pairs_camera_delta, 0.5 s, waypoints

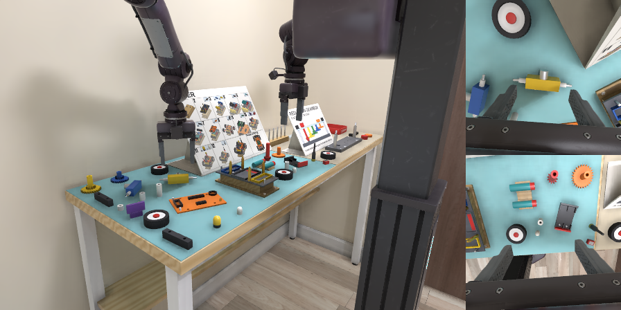R 201 -122 1037, -1 96 28, 64 -21 74, 93. L -170 16 941, 0 96 28, 98 -6 21, 78. Base. Camera 364, 1 -96 -29

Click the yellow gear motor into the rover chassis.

R: position x=+0 y=+0 z=-1 rotation rx=+0.7 ry=+0.5 rz=+0.3 | L: position x=-1 y=+7 z=+3 rotation rx=+0.6 ry=+2.5 rz=+1.2 | base forward=+0 left=+0 turn_left=+0.0
